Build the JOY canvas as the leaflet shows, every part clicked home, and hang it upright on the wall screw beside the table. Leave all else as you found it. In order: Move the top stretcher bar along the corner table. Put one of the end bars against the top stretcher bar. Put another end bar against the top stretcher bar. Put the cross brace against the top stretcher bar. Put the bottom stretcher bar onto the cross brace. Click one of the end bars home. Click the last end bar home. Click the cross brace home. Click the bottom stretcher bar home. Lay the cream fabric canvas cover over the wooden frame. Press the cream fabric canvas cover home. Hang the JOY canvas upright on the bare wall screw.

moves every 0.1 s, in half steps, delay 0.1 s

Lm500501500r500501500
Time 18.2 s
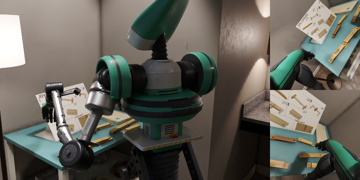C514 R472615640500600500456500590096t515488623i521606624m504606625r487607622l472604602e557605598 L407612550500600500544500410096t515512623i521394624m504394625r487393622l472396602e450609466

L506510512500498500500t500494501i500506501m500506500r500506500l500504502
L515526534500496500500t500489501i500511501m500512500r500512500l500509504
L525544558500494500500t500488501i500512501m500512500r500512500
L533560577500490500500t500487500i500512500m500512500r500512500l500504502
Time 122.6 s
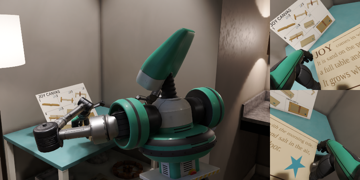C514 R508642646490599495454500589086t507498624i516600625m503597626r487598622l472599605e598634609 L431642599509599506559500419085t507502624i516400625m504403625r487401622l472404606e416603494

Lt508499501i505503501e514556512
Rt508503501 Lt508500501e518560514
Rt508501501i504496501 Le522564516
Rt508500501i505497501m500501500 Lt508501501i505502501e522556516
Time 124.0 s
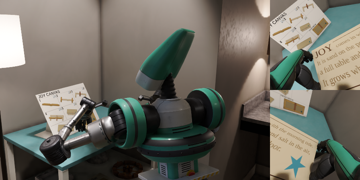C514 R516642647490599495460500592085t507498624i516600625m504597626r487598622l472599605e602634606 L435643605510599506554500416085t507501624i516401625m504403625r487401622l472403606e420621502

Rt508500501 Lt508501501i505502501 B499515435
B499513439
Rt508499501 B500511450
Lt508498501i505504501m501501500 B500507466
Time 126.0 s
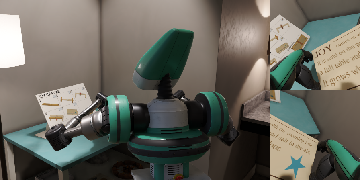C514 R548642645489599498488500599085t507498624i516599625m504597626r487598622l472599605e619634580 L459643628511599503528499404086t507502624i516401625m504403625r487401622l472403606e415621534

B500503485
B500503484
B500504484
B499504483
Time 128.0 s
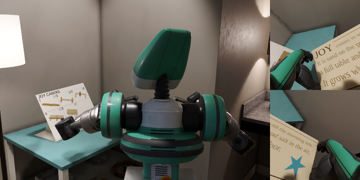C514 R575642636489599501513500599084t507499624i516599625m504597625r487598622l472599605e628634554 L484643641511599500502499400086t507503624i516401625m504403625r487401622l472403606e418621562

Rt508500501i504497501 B500504483
Rm500501500 Lt508501501i505502501 B500503484
Rt508499501 Lt508499501 B500503485
Ri505498501 Li505503501 B500503485
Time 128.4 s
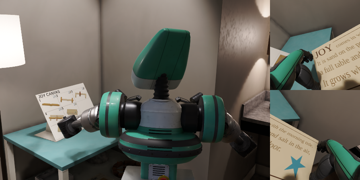C514 R579642633489599502518500598085t507498624i516599625m504597625r487598622l472599605e628634549 L489643643511599499498499400086t507502624i516401625m504402625r487401622l472403606e419621567

Lt508496501i505504501m500501500 B500504486
B499503486
B499503487
Rt508500501 Lt508499501 B500502488
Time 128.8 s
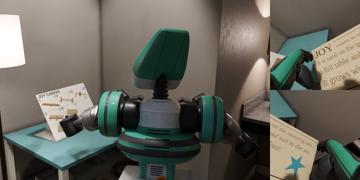C514 R583642631489599502521500598086t507498624i516600625m503597625r487598622l472599605e629634545 L493643644511599499494499400084t507501624i516401625m504403625r487401622l472403606e421621571

Rt508501501i505497501 Lt508500501i505503501 B500502489
Lt508501501m500499500 B500502490
Rt508502501 L512496496i505502501 B500503491
Lt508501501 B500502492
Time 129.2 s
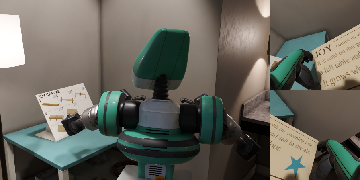C514 R586642629489599502524500597086t507498624i516599625m503597625r487598622l472599605e629634542 L497643645511599498491499400085t507502624i516401625m504403625r487401622l472403606e422621574

Rt508501501 B499501493
Rt508500501 Lt508499501i505503501 B500501494
Lt508496501i505504501m501501500 B500501495
Rt508499501i505498501 Lt508495501i505505501 B500501496
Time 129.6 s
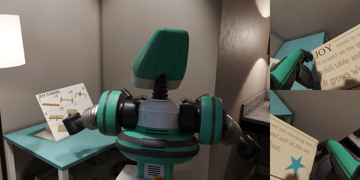C514 R588642627489599503527500596086t507498624i516599625m503597625r487598622l472599605e629634539 L499642645511599498488500401085t507502624i516401625m503402625r487401622l472403606e423621576

hold
Rt508501501i505497501 Lt508498501i505504501
Rt508504501i505495501m501499500 Lt508500501i505503501 B500501497
R488496500t508506501 Lt508501501m500499500 B500503485
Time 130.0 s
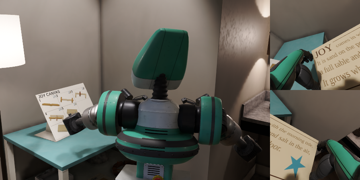C514 R589642627489599503527500596086t507498624i516600625m504597625r487598622l472599605e629634539 L500643646511599498488499401084t507501624i516401625m504403625r487401622l472403606e423621577

Rt508504501 Lt508501501i505502501 B499507468
Rt508502501i504496501 B499511451
Rt508500501i504497501 Lt508501500 B499514440
Rt508499501m500501500 B499514436
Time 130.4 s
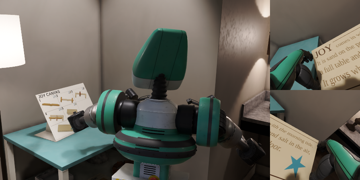C514 R598642620489599504537500593084t507499624i516599624m504597625r487598622l472599605e629634530 L511643648511599497478499403085t507502624i516401625m504402625r487401622l472403606e427621585

B499514438
Rt508499501i505498501 B500512447
B500508462
B500504482
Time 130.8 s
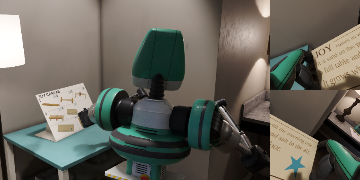C514 R610642607490599506552500586086t507497624i516599625m504597625r487598622l472599605e627634512 L530643648510599495462500407085t507502624i516401625m504402625r487401622l472403606e437621601

hold
Rt508501501i505497501 Lt508502501
Rt508502501
hold
Li505501501
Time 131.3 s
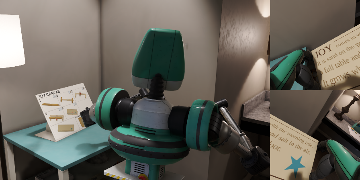C514 R612642606490599506553500585085t507498624i516599625m504598625r487598622l472599605e626634509 L532643648510599495461500408086t507502624i516401625m504402625r487401622l472403606e439621604

Rt508500501
Ri505498501
Rt508499501 Lt508500501i505503501
Lt508498501
Rt508502501i505497501
R484490504506498500500t508505501i505495501m500499500 L508490494504504496500m500501500
R478474508512498496500t508505501 L502474502510506492500
R470458512520500492500t508503501 L496456510518508488500t508500501
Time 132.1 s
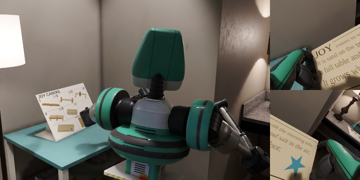C514 R611641606491599508554498584084t507499624i516599625m504597625r487598622l472599605e626634509 L531642649511599497460502408085t507501624i516401625m504403625r487401622l472403606e438621604

R462442517528500486500t508501501i505496501 L492442516526508484500t508501501i505502501m500499500
R456434521534502481500t508500501i505497501 L488434522532508481500
R454428523536502479500t508500501m500501500 L486430524536510479500
R454428523536502479500t508499501i505498501 L486430526536510477500t508498501i505503501m501500500
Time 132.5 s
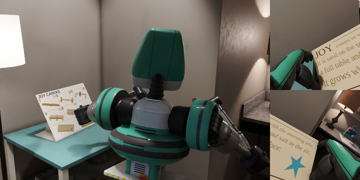C514 R607630610502596527555477580085t507498624i516599624m504597625r487598622l472599605e625635511 L528630655521597515459523412086t507502624i516401625m503402625r487401622l472403606e431617601

R454430523536500479500 L486430526534510477500t508495501i505505501m501501500
R454432523536502479500 L486430526534510477500
R454432523536502477500 L486430526536510477500i505504501
R454432525534502475500i505499501e491492538 L486432526536508475500t508498501i505503501
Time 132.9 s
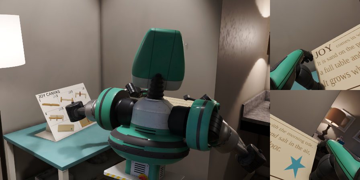C514 R601616614517586548553451569086t507497624i516599625m503597625r487598622l472599605e623635516 L524616663536586536460549423084t507501624i516402625m504403625r487401622l472403606e422611596

R452432525534500475500t508500501 L486432528534508475500t507500501i505502501
R452434527534500475500 L486432528534510475500m500499500
R454436527534502475500t508502501i505497501 L488434528536510475500t508500501e484490484
R454436527534502475500t507505501i505496501m501499500 L488434528536510475500t508500501i505501501e496514490
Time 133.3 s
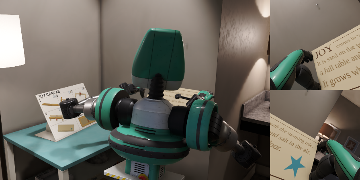C514 R594603619532568566545428553087t507497624i516599625m503598625r487598622l472599605e621634523 L520603671550568553467572439085t507503624i516402625m504403626r487401622l472403606e415605591

R454436529534502475500 L488434528534510475500
R456440529532500475500 L490438526532510477500t508500501i505501500
R460446527528500476500t508502501i505498501e489482534 L492444524530508480500t508499501
R466454523522500480500t508501501m500501500 L496452518526508482500t508498501
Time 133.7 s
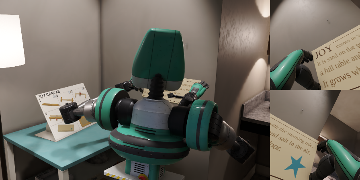C514 R589590625544546577534412533085t507498624i516598625m504597625r487598622l472599605e617632530 L516590680562547563477588457086t507503624i516402625m504403626r487401622l472403606e416611589

R470462518518500484500t508500501 L498460512522506486500t508499501i505501501
R476476514512498488500i505499501 L502474504516504490500
R482488508 L506484496t508500501i505501501
R488494504502496496500t508500501
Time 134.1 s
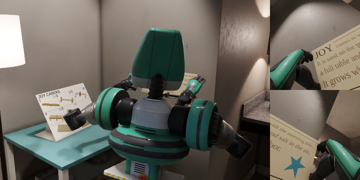C514 R585584627549533580527406522086t507497624i516598625m503597625r487598622l472599605e616630535 L514584684566534567484593468086t507503624i516402625m504403625r487401622l472403606e421620590

R488496502 Li505500500
Rt508501501
Rt508503501i505498500 Lt508500501
R488498504m501500500 L510494490
R498490514502498496500 L520486498506504498500
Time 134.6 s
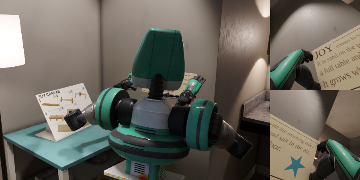C514 R585583627549532581526406521086t507497624i515598625m503597625r487598622l472599605e616630535 L514583684567533567485594469086t507504624i516402625m504403625r487401622l472403606e421620590

R510478526506498492500t507501501 L532476509510504494500
R527466540510498490500i505499501 L546464525514504492500
R537458549512496488500e516470508 L559456535516504490500
R545452555514496486500t508500501e516466510 L567448543518502488500
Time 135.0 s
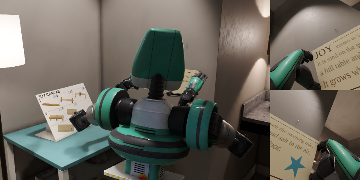C514 R590578633551526582522404516086t507497624i516598625m504597625r487598622l472599605e617628535 L519579689568526568489596474086t507504624i516402625m504403625r487401622l472403606e427623595

R547448557516498484500m500501500e514466512 L571446545520502486500
R547450557516498484500i505500501e508468516 L569444545520502486500
R545450555516498484500e504468518 L567446543520504488500
R539456549514498486500 L561452537518502488500
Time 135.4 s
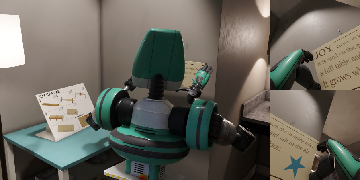C514 R602568644553511584513401505087t508496624i516598625m503598626r487598622l472599605e620621537 L531569701570512570498599485086t507504624i516403625m504403625r487401622l472403606e447626605

R531460544512498488500t506502501i505499501m501500500 L554458529516502490500
R521470534508496490500t506504501i505498501m501499500 L544466519512502492500
R510476526506496492500i505497501 L536472511510502494500
R500484516t506505502 L526482502
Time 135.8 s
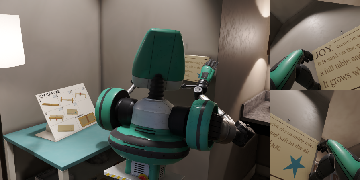C514 R610561652553501584506400497086t509497624i516598625m504597626r487598622l472599605e620617540 L539562709571502570504600493086t507504624i516403625m504403625r487401622l472403606e464622611

R492492508500498496500t506503501
R486496504t506502501i505499500
Rt506504501i505498501 L510492488
R486496504t506503501 L510490488
R486478504t506502501i505499501 L510472490504502500500
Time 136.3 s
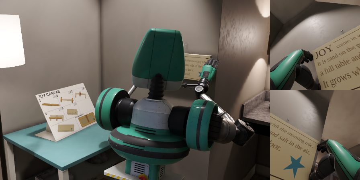C514 R611560653554499584505400496086t509497624i516598625m504597626r487598622l472599605e620616541 L540561710571500570505600494086t507504624i516403625m504403625r487401622l472403606e468621612

R484454502t506501501i505499500m500501500 L510450490
R482424500t506501501e498460520 L508422488
R482406500e496448524 L506404486
R482400500500498496500e492446526 L506398486
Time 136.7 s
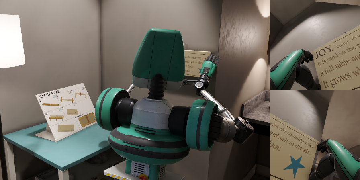C514 R611554653554499584505400496086t508496624i516598625m504597626r487598622l472599605e619612543 L540555711571500570506600495087t507504624i516403625m504403625r487401622l472403606e467616614

R482410500t507501501e490452524 L506408486
R488432506 L512430492504502500500
R494454514t507500501 L520452500
R498478518 L524472504
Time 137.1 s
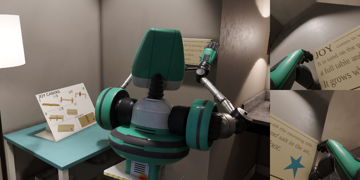C514 R610535653554499584504400496087t509496624i516598625m504598626r487598622l472599605e618603547 L539536710571499570506600495087t507504624i516403625m504403625r487401622l472403606e466604617

R498490518t506502501 L524484504502502500500
R496496514t506504501i505498501m501500500 L522492500
R492496510t506506501m501499500 L518492496
R490496510t506504501 L516492494
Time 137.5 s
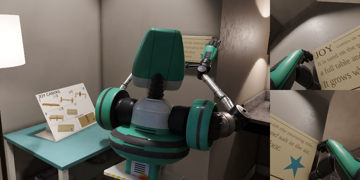C514 R613532656554499584504400496086t509497624i516598625m504598626r487598622l472599605e617601548 L542533714571499570506600495087t507504624i516403625m504403625r487401622l472403606e470600618

R490496510t506503501 L516492494
Rt506502501i505499501
Rt506501501m500501500 L514492490
hold
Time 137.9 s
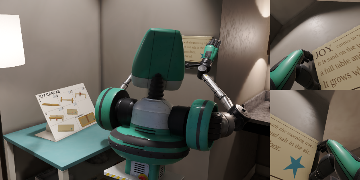C514 R613532657554499584504400496086t509497624i516598625m504597626r487598622l472599605e617601549 L543533715571499570506600495087t507504624i516403625m504403625r487401622l472403606e472599618

Rt506501501
Rt506503501
R490502506t506504501i505498500 L512496488
R490506504m500499500 L512500486
R490510502 L512502486
R488510502t506502501i505499501m501500500 L512502486
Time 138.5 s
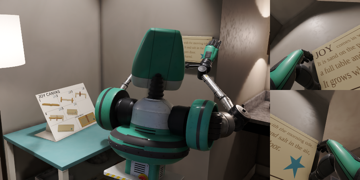C514 R613533657554499584504400496085t509497624i516598625m504597626r487598622l472599605e617601549 L543534714571499570506600495087t507504624i516403625m504403625r487401622l472403606e471599618

R488508504t506501501m500501500 L512502488
R488506504t506500501 L512502488
Ri505499501
hold
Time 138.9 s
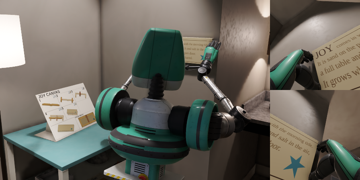C514 R613535656554498584504400495086t509497624i516598625m504598626r487598622l472599605e617602548 L543536714571499570506600495087t507504624i516403625m504402625r487401622l472403606e471601618

Rt506502501
Rt506504501i504497501m501499500
R488500506t506506501i504496501
R488502506 L512496488
R488504504t506503501
Rt506501501i505497501 L514498490
Rt506500501i505497501 L514496490
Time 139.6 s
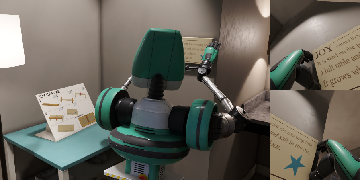C514 R613535656554498584504400495084t509499624i516599625m504597626r487598622l472599605e617603548 L542536714571499570506600495086t507503624i516402625m504402625r487401622l472403606e471601618

Ri505498501
Rt506499501m500501500
Rt506499500i504498501
R494502502t506499500r500501500 L508496492t508501501i504500501m500499500l500498499
R500500498t506497500i504500501m500502500r500502500l500501500 L502496496t508503501i504499501m500498500r500499500l500497499
R504500494t506495500i504501501m500503500r500503500l500502499 L496496502t507504500i504498501m500497500r500498500l500497498
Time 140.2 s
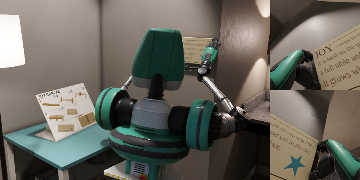C514 R613535656554498584504400495086t509498625i516600625m504598626r487598622l472599605e617603548 L543536714571499570506600495086t507503624i516402625m504402625r487401622l472403606e471601618

R510500490t505495500i502501500r500502500 L492496506t507504500i502498500
R514500486t504495500i503500500e516498486 L488496508t506503500i503499500
R516500482 L482498508t505503500l500499500
R506498472t501500500 L470498500t501500500
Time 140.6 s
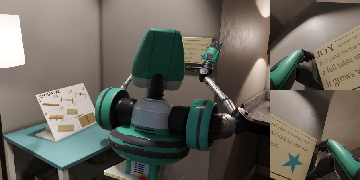C514 R615535655553498585503400496092t515493624i520598626m504601626r487601622l472600605e619603546 L541536715572498569506600496093t515507624i520399626m504399625r487399622l472400604e471600618

R491498460t500501500 L462498487
R473498444t499501500 L449500465t498499500
R455500433t499500500e518512476 L439500443
R439500423e516510478 L433502425
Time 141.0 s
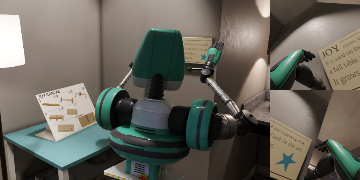C514 R614535647553498585503400496091t515493624i521597627m504601626r487601622l472600605e623605541 L534536713572498570506600496093t516507624i521399626m504399625r487399622l472399604e463603618

R433500417e512510482 L433500417
R433500419e506510488 L435500419
R439500425e502508494 L441500425
R449500439e500504498 L451502439
